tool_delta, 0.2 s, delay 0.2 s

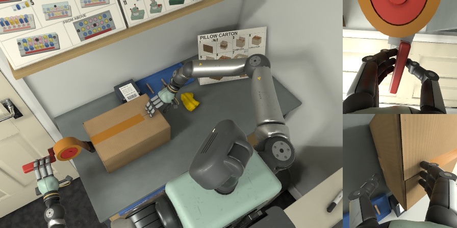R -64 1124 769, -49 83 -28, -71 -56 -43, 88, tips 0 -54 145, 23 52 147, 0 52 146, -23 52 146. L -546 1087 470, -41 -3 91, -4 100 2, 17, tips 0 19 144, 23 -13 146, 0 -16 146, -23 -19 146. Camera 1258, 0 83 56, 100 -1 0

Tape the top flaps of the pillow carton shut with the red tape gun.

R500499502501500500499t500500500i500498500m500499501r500500501 L494488500502502490485t500478491i500504499m500511496r500518493
